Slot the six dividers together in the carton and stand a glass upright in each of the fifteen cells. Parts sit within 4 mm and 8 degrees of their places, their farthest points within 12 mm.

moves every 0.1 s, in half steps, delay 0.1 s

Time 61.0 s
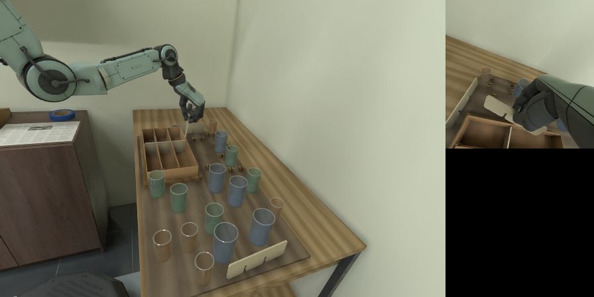C530 R474587463484598515599515502000t520547648i530565650m508566649r487552567e397538384

R487504459498536494500
R487504459498536494500
R485506459498536494500
R485506459495538492500
R485506459495538492500
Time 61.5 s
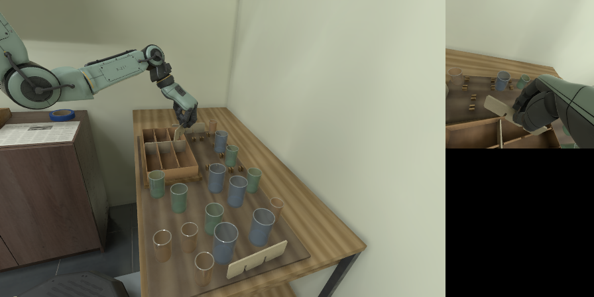C530 R471588452496598518594509468000t520547648i530565650m508566649r487552567e391541379

R487504459496536494500
R487504459496536494500
R487506459496538494500
R487506461496538496500
R487504461494536496500
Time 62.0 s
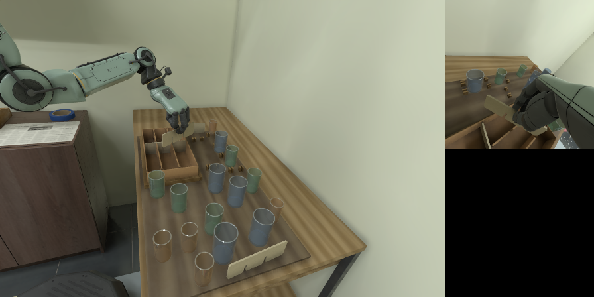C530 R468590440508599514577502436000t520547648i530565650m508566649r487552567e388541378

R487504463494536496500
R487506463494536496500
R489508465494534496500
R489508465494532496500
R489508467494530498500
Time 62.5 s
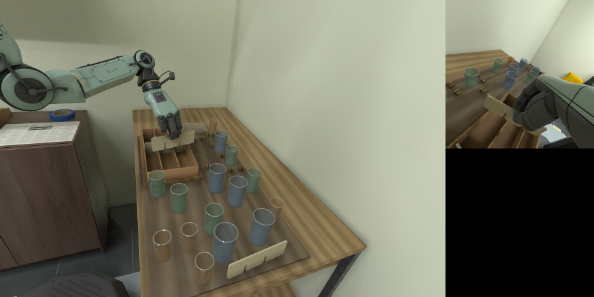C530 R465591429516599505552496414000t520547648i530565650m508566649r487552567e389541379

R492510473494526500500
R494510480496520500500
R497508488498514498500
R497508492498508500500
R498508496
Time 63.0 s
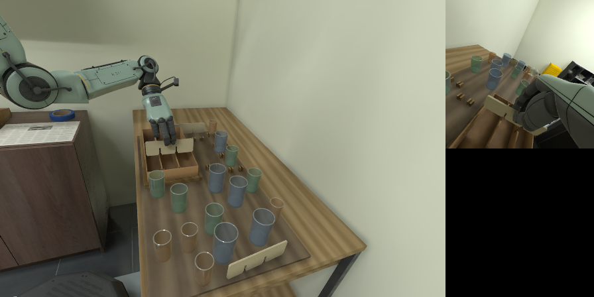C530 R463594423517598498534492406000t520547648i530565650m508566649r487552567e390540381

R500506498498502500500
R500504498
R500502500
hold
R500502500
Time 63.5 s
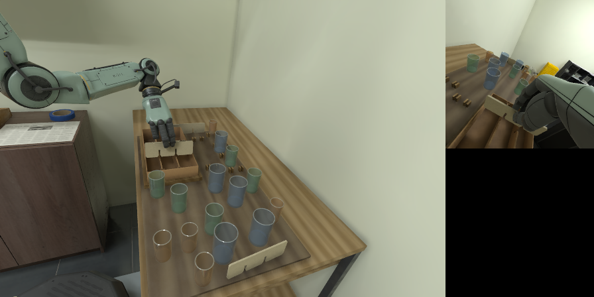C530 R463595423517599497533491406000t520547648i530565650m508566649r487552567e390540381

hold
hold
hold
R500504500504498500500
R500510500506496500500
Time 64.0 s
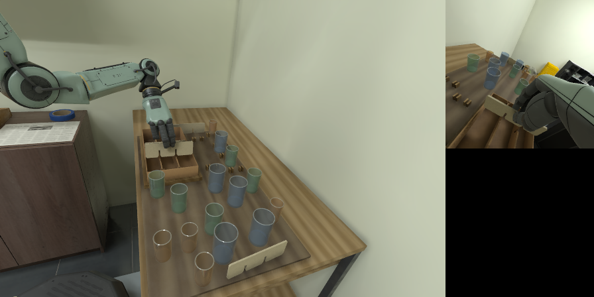C530 R463596423517599498533493406000t520547648i530565650m508566649r487552567e390540381

R500514498506498500500
R500516498504498498500
R500518500
R500516500502500500500
R500510500
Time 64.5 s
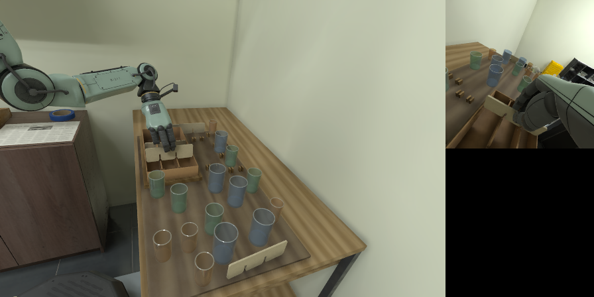C530 R463600423518598502535495406000t520547648i530565650m508566649r487552567e389541379

R500506498
hold
hold
hold
R500508500t501515495i499492497m500493497
R500518500
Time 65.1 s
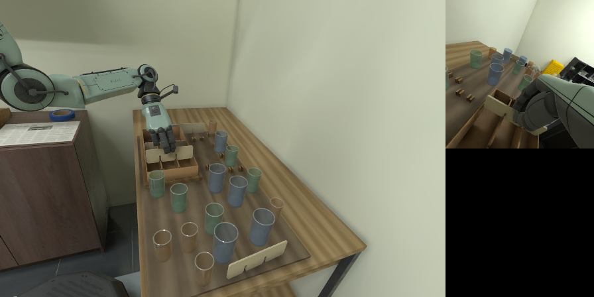C530 R463601423518598502534496406000t520547648i530565650m508566649r487552567e389541379

R500524500
R500528500m499492496
R500530500
R502532502
R502534502
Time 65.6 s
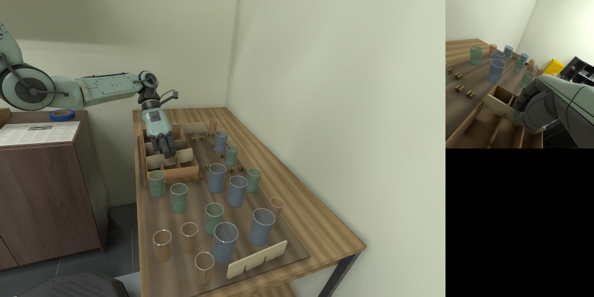C530 R463607422518598502534495406000t519548648i531565649m508566649r487552567e389541379

R500534502
R500532500
R500520502
hold
hold
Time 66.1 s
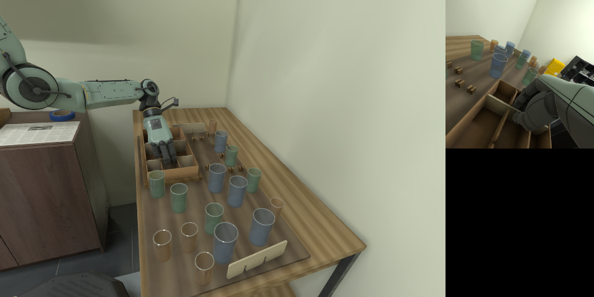C530 R463613423518598502534495406000t519548648i531565650m508566649r487552567e390540380

R498502498500500500500
R500502500
Rt502512496i499494498m499495498
R500500500500498500500t501504499i500498500m500498500
Rt500499500i500501500m501500500
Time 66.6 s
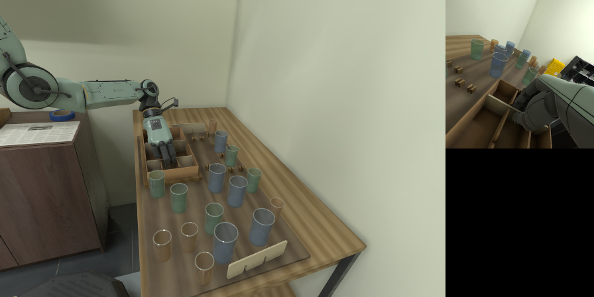C530 R463613423517598502535495406000t519547648i531566650m508566649r487552567e390540380

R500500500500498500500m500501500
R500502500500496500500
Rt500499500i500501500m500501500
R500498500500498500500t500497500i500503500m500503500
R500488502t500493500i500507500m500506500r500499503
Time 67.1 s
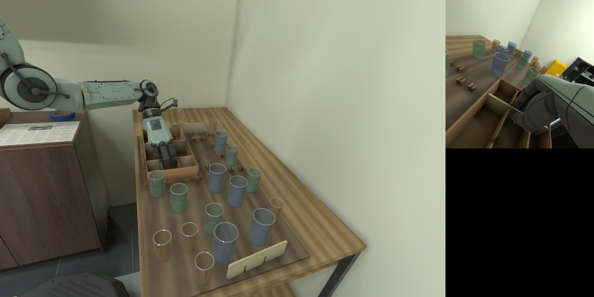C530 R463614422517599502537495407004t519545648i531568650m508568649r487552567e390541379

R500476500r500499506
R500458498r500499506
R504442494r500499507
R520442476500500498500r500499506
R538452453500498498500m500501500r500498505
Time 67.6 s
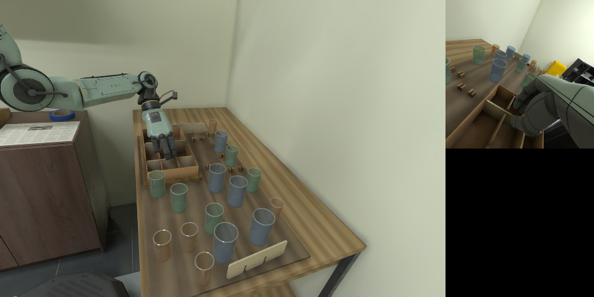C530 R464603422517598502538496407016t519539648i531574650m508573649r487550576e388542377

R553468434500498498500
R562484421500498496500
R565494414500498494500
R567496414
R565498414500498494500
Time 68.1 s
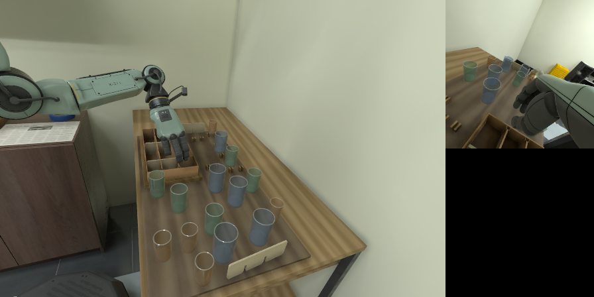C530 R480597402520598503539495408017t519538648i531574650m508574649r487548580e388543369

R567496414
R567496414500498494500
R567498414
R567498414500500494500
R569496414500498494500
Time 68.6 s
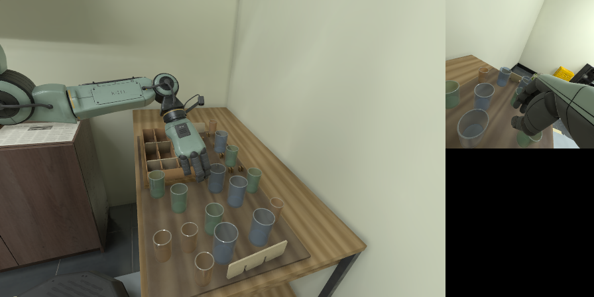C530 R498596378522597504541495409017t519538648i531574650m508574649r487548580e392543364

R567496414500498494500
R567498414500498494500
R567496414
R567496414500498494500
R567498416
